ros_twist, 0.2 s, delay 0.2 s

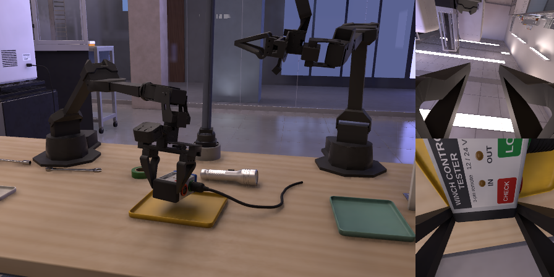R 470 -53 73, 22 -9 -97, 39 92 0, 65. L 391 111 392, -17 -98 12, 98 -18 -6, 36. Camera 1285 108 395, -97 -8 -25, -8 100 1

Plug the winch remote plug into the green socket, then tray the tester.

right_twist: {linear: {x: 0.004, y: 0.007, z: -0.069}, angular: {x: 0.04, y: -0.03, z: 0.04}}
right_gripper: {position: 0.059}
left_twist: {linear: {x: 0.000, y: 0.000, z: 0.002}, angular: {x: 0.00, y: 0.00, z: 0.00}}
left_gripper: {position: 0.036}
